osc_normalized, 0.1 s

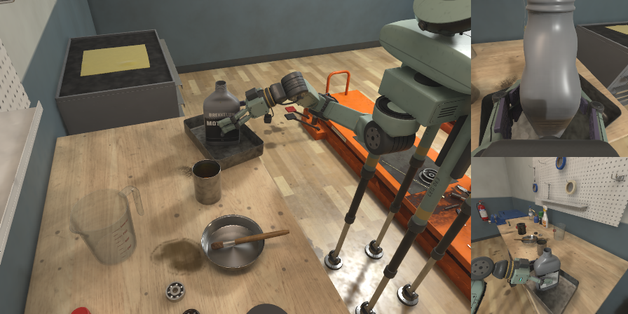R 685 -239 101, 86 -24 -45, -27 -96 0, 83. Camera 917 616 674, -23 -73 -64, -95 30 0

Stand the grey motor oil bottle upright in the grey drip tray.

[-0.057, 0.017, 0.032, 0.000, 0.000, 0.000, -0.99]
